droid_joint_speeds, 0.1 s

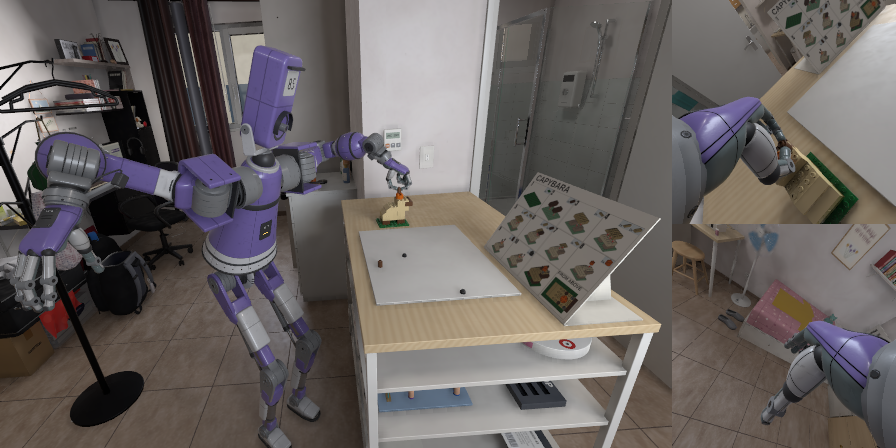R joints 87 142 -52 121 -88 68 -132, 209 -572 265, 0 0 -100, 54 -84 0, 96, tips 15 -12 123, 21 106 124, 4 106 125, -13 107 122. L joints 117 125 -81 127 79 -64 27, 300 510 152, 2 1 -100, -92 -38 -2, 4, tips 18 -33 106, 18 -58 108, 6 -45 63, -10 -42 56. Torso joints 434. Base. Camera 894 -683 553, -57 73 -38, 80 60 -6

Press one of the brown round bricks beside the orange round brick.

[-0.01, 0.00, 0.00, 0.00, 0.00, 0.00, 0.01, 0.00, 0.000, 0.000, 0.000, 0.000, 0.000, 0.000, 0.000, 0.000, 0.000, 0.000, 0.000, 0.000, 0.00, 0.07, -0.14, 0.03, -0.13, 0.18, 0.03, 1.00, 0.000, 0.000, 0.000, 0.000, 0.000, 0.000, 0.000, 0.000, 0.000, 0.000, 0.000, 0.000, 0.001, 0.000, 0.000, 0.00]
